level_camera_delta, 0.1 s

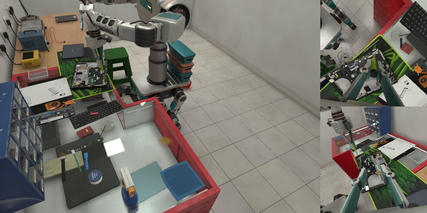R -498 547 1379, 5 50 -86, -100 0 -6, 42. L -342 638 1063, 0 100 0, -51 0 -86, 13. Camera 1595, 2 68 73, 100 -3 0

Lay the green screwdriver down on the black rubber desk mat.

R500500500 L500499500500570500487
